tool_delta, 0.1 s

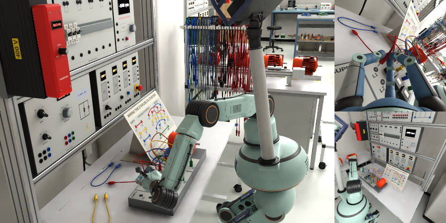R -110 761 1257, -31 15 94, 92 -18 34, 5, tips 0 -21 146, 5 1 146, -5 3 147. Base. Camera 881, -1 36 93, 100 3 0

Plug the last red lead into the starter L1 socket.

R484498502500501499504t500511495i483492488m517490488 B500500500
